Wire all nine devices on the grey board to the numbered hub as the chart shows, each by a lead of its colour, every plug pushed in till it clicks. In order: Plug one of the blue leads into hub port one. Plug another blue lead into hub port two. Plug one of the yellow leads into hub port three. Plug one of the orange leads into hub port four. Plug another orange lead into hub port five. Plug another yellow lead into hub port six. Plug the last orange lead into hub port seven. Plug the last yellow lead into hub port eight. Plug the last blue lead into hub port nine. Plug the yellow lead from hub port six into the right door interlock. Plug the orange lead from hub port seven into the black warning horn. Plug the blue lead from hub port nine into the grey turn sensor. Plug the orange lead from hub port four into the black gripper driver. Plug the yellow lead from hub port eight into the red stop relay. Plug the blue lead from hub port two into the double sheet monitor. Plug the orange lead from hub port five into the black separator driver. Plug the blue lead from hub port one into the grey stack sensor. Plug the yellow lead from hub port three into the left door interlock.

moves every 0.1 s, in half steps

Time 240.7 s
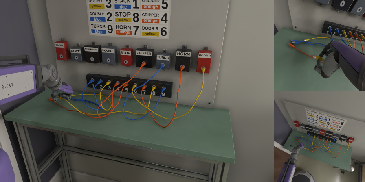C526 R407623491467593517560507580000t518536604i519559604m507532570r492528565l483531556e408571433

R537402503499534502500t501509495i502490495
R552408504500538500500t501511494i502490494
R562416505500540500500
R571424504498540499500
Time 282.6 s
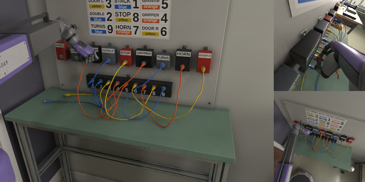C526 R438591530497593536596513474000t518536604i519559603m507532570r492529564l483531556e411543490

Ri503486491
Rt502515491
R501498503t503519488i504483488
R502498507t503519487i504482487
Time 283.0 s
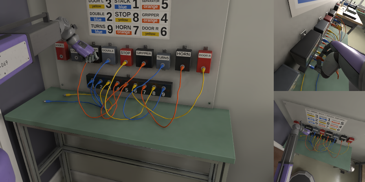C526 R438591530497593536596513474000t518536604i519558603m507532570r492529564l483531556e411543490

R502498511t503520487
R503498516
R503500516
R502500518
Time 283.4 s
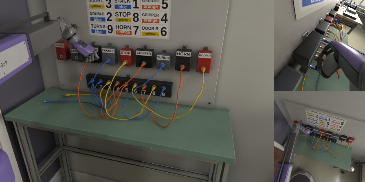C526 R438591531497593536596513474000t516537604i519558602m507532569r492529564l483531556e411543492

R503502516
hold
hold
hold
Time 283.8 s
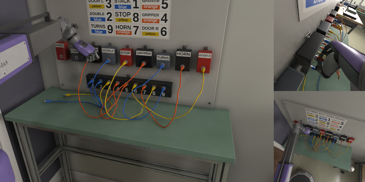C526 R438591532497593536596513474000t515537604i519558602m507532569r492529564l483531556e411543493

R502500501500500500500
hold
hold
Rt506520486i504483489
R503498499500500500500
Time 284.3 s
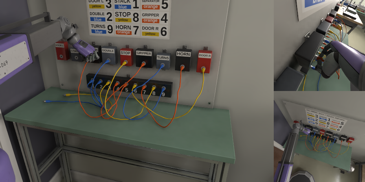C526 R438591532497593536596513474000t516537604i519558602m507532569r492529564l483531556e411543493

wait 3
R501498498
hold
hold
R503498499
Rt504517489i503487492
Rt501507496i501495497r500500499
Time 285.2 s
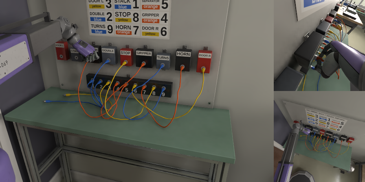C526 R438591532497593536596513474000t517537604i519558603m507532569r492529564l483531556e411543492

Rt500499500i500501500r501500500l501500500
Rr499500500l500500499
Rt501499500r499500500l499500500
Rt501499500i500501500l500500501
Rt501497499i500502500l500500501
Rt500493499i499506501m500500503r500500503l501500504
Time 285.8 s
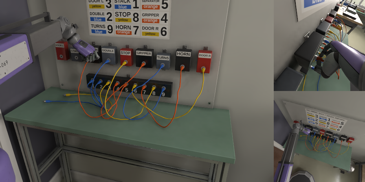C526 R439591532497593536596513474000t517534605i519560603m507532570r492528564l483531556e411543492

Rt500493499i498507502m500499507r500501506l500500504
Rt500497500i499504502m500501512l500501509
R499496496m500503511l500500505
R492490487500498500500r499502505l500501508
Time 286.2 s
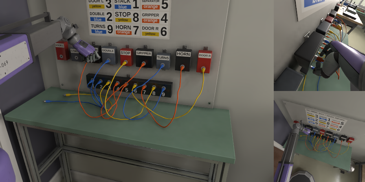C526 R439591532497593536596513474006t517528604i518566605m507533580r492529571l482531563e411543492

R483482475500496500500t500501500m499503505r499502505
R470474459500490500500l500501506
R457470448500482500500m500501503r500501502l500501502
R451474459500472500500r500500502l500501502
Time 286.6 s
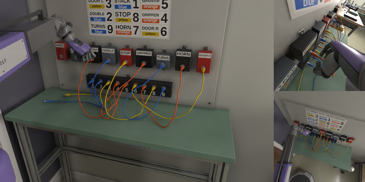C526 R433587525495593536597513481007t517529604i518566605m506536585r491532577l482532569e407539484

R454480479503466499500l500501502
R453486496503462499500
R450490497502462501500
R448494492502462501500
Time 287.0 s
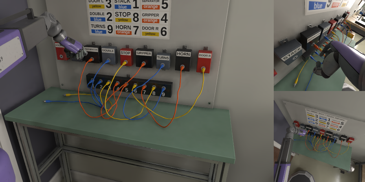C526 R422584523486593534599513506006t517529604i518566605m507536586r491532578l482532570e401537475

R447498487503462499500
R445506487503460499500
R445514487502460501500
R449522488502462501500
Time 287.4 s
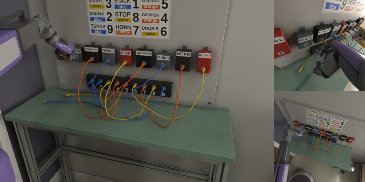C526 R410586520478593530594511534006t517529604i518566605m507536586r491532579l482532570e397539467

R450528491504462501500
R454534492502462501500
R455538495502460501500
R461540497502460501500
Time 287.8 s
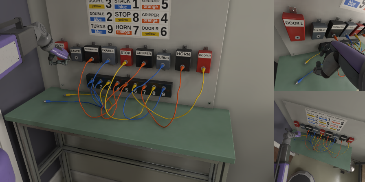C526 R400593519471593524581511558006t517529604i518566605m507536586r491531579l482532570e395545463

R465544498502462501500
R467546499502462501500
R468550499502462501500
R473552499504462501500
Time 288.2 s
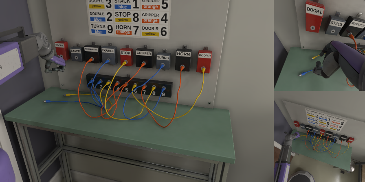C526 R392603519465592516562510578006t517529604i518566605m507536586r491531579l482532570e396554462

R477554500504460501500
R479554499502460501500
R483556500503462499500
R485558499502462501500
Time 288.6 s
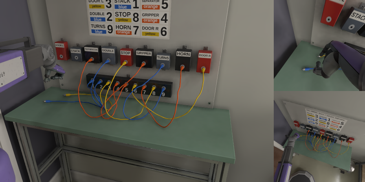C526 R387615519463592508538508592006t517529604i518566605m507536586r491531579l482532570e399564463

R487558500502462501500
R491556501502462501500
R494556500502462501500
R496552499502468501500
